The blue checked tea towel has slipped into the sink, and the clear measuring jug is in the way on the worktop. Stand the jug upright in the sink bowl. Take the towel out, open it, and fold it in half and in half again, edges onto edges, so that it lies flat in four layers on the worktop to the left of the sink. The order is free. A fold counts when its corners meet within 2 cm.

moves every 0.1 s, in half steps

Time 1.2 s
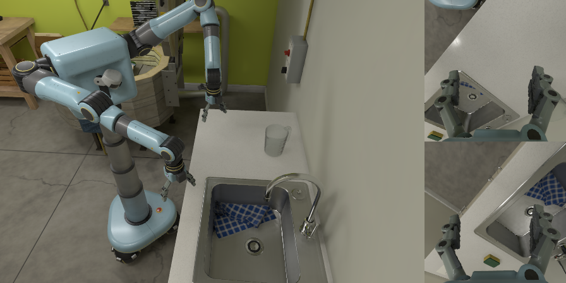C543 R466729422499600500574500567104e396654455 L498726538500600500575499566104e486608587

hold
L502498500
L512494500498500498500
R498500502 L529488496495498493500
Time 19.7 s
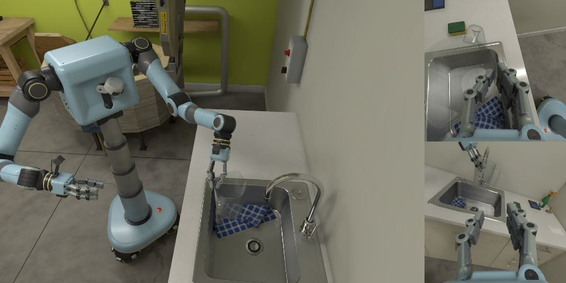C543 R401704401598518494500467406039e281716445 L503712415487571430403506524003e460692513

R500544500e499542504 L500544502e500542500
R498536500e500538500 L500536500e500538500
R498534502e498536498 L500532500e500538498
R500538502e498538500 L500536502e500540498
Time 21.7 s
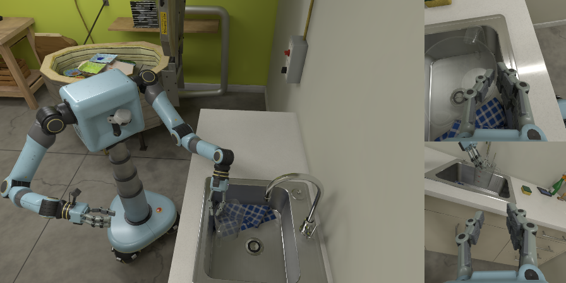C543 R401747401598518494500467406039e280757444 L503755415487571431403506524003e460737513

R500540502e496536497 L500538500e502544498
R500540500e497536495 L498536502e500546498
R500538500e497536495 L498538502e500546498
R500538502e496534497 L500540500e502546498
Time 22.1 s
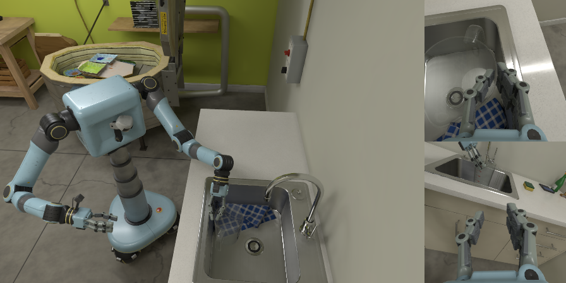C543 R401755401598518494500467406039e279765443 L503764415487571431403506524003e461747513

R500540502e494534497 L500538500e502546498
R500538500e495534495 L500536502e502546498
R500538500e495534495 L500538502e502546498
R500538502e495532495 L500538502e502546498
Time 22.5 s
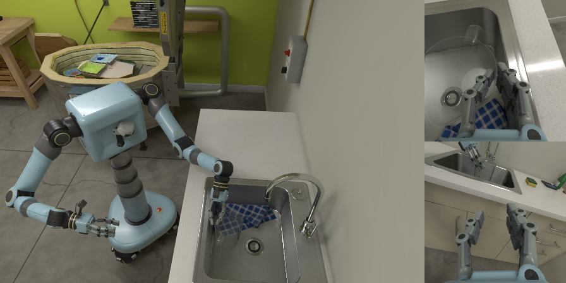C543 R401764401598518494500467406039e278772443 L503773415486571431403506524003e461757512

R500538502e495532495 L500536500e502546498
R498536502e495530493 L500536500e503546496
R498536500e493530493 L500536502e503546496
R500536500e495530493 L500534502e502546498
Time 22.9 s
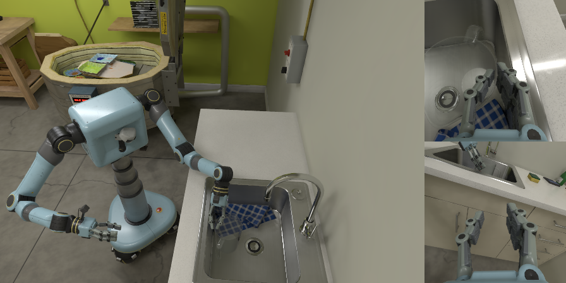C543 R401773401598518494500467406039e277779441 L503781415487571431403506524003e461767512

R500532502e495528491 L500530502e503544496
R500526502e492520487 L500524500e503542494
R500518502e494514489 L500516500e503530496
R502504500e502502502 L502504502
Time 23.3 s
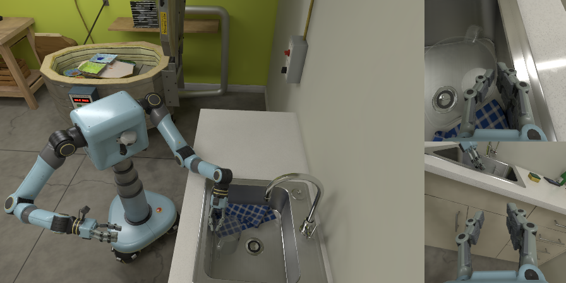C543 R401774401598517494500466406039e275781439 L503784415487571430403506524003e462773511

hold
R500506500 L500500500
hold
hold
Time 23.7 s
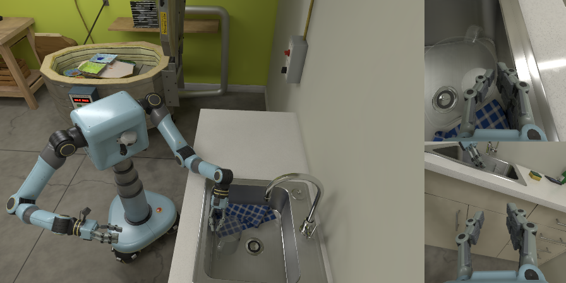C543 R401776401598518494500467406039e276783440 L503784415487571431403506524003e462773511

L512510484
L527520468
L531522464500500498500
L529520470
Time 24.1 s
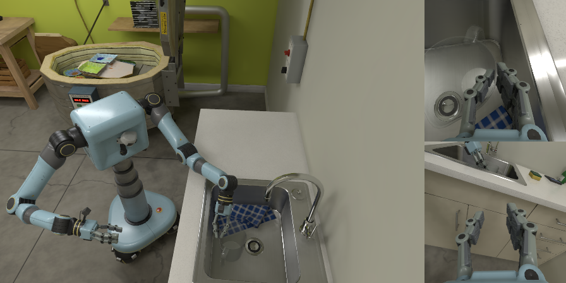C543 R401776401598518494500467406039e276783440 L508788409486571431403505525003e465765508

L521518479
L514520488
L507520495
L502520498
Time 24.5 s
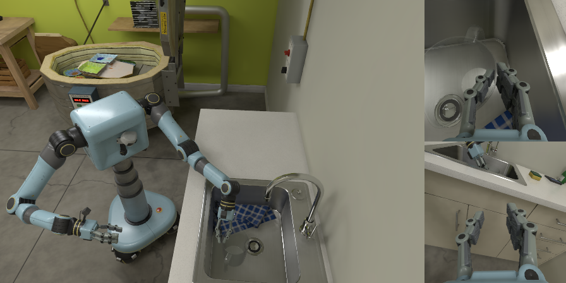C543 R401776401598518494500467406039e276783440 L511793406487571431403506525003e467757506

L500520500
L500518500
L500510502
hold
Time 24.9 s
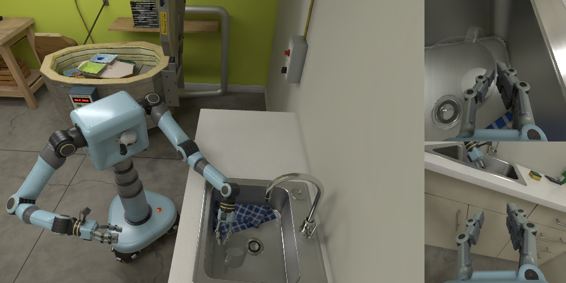C543 R401776401598518494500467406039e276783440 L511796406487570430403506525003e467758506

L500502502
hold
hold
L500504500
L500508500
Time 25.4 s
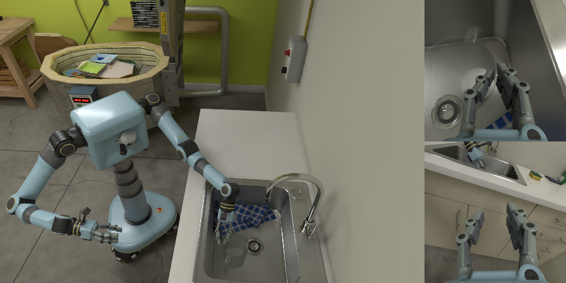C543 R401776401598518494500467406039e276783440 L511796406487570430403506524003e467758506

hold
L500508502
hold
hold
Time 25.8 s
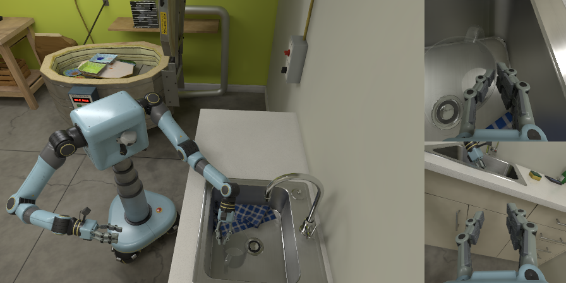C543 R401776401598518494500467406039e276783440 L511796406487570430403506524003e467758507

L500508500502500500510
L502506500502500500520
L502504500
L502494498
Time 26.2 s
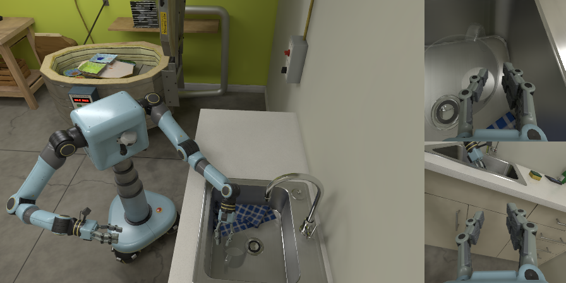C543 R401776401598518494500467406039e276783440 L512797406487570430403506524026e467757506

hold
hold
hold
L500498502
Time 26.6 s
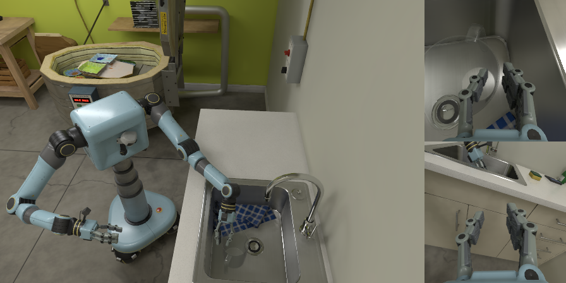C543 R401776401598518494500467406039e276783440 L512796406487571430403506524026e467755506

L500496502
R500488502e500490502 L500486500e500480500
R500470502e502478502 L500468500e500452498
R498456502e504466503 L500452500e500434500
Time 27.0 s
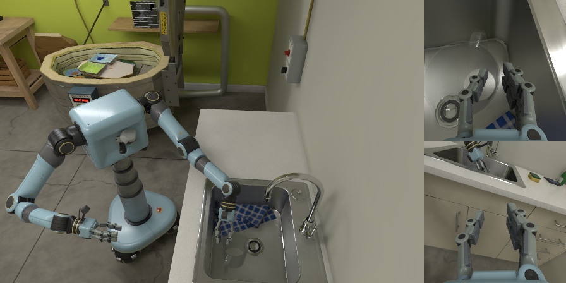C543 R401772401598518494500467406039e276780440 L512791405487570430403506524026e467751506

R498452500e504464503 L500452502e500430500
R500456500e505468505 L497458504e502414498
R500468500e508474513 L499464504500500498500e502412498
L499478504e500450500
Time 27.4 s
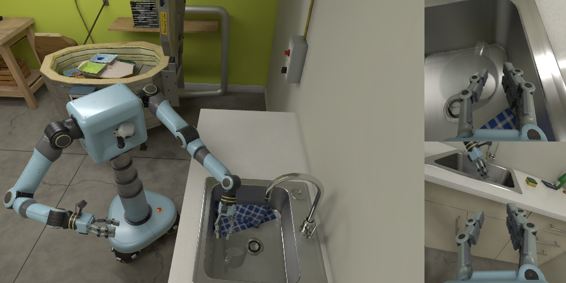C543 R401763401598518494500467406039e277773441 L512782406487570430403507524026e468733506

hold
hold
hold
hold
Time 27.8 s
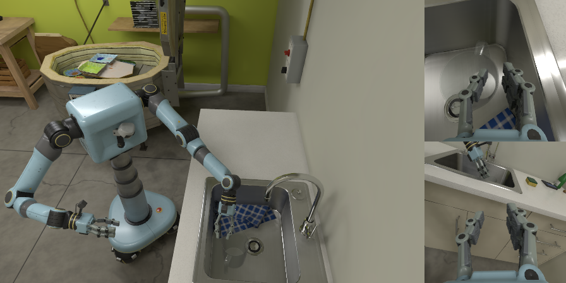C543 R401764401598518494500467406039e278773442 L512783406487571430403507524026e467732506

L501496520509496507500e499542510
L502498543520490513500e498562514
L504500557526486514503e500550512
L503496561529486512500
